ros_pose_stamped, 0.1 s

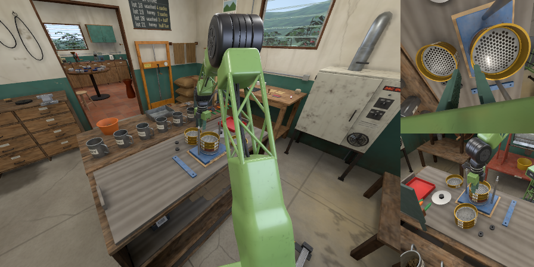R 855 18 175, 1 0 -100, -86 -51 -1, 28. Base. Head -10 33. Camera 27 179 681, 83 -15 -54, -18 -98 0
pose: {position: {x: 0.8549, y: 0.0181, z: 0.1747}, orientation: {x: -0.869, y: 0.494, z: -0.002, w: 0.002}}
gripper: {position: 0.0280}
base: {forward: 0.0000, left: 0.0000, turn_left: 0.000}
head: {pan: -0.176, tilt: 0.576}

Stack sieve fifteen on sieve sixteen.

pose: {position: {x: 0.8448, y: 0.0128, z: 0.1597}, orientation: {x: -0.869, y: 0.495, z: -0.001, w: 0.000}}
base: {forward: -0.0001, left: -0.0001, turn_left: 0.000}
